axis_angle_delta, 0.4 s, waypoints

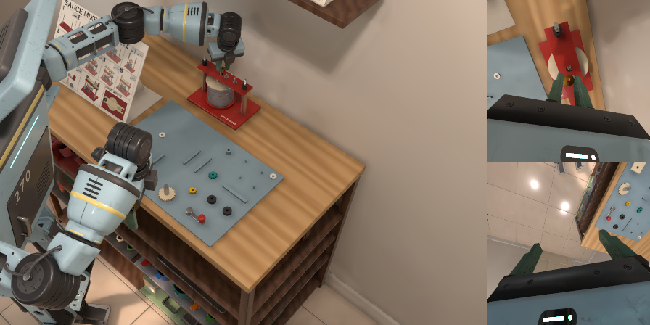R 418 -112 398, 0 1 -100, 0 100 1, 110. L 486 630 188, -13 22 -97, 87 49 0, 21. Base. Camera 710 -813 1450, -6 63 -77, 99 15 5

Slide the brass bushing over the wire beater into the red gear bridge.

right position: 0.0 0.0 0.0
left position: -0.9 1.5 -1.1; rotation: 0.10 0.17 0.98 0.1; gripper: 1.2
base: 0.0 0.0 0.0
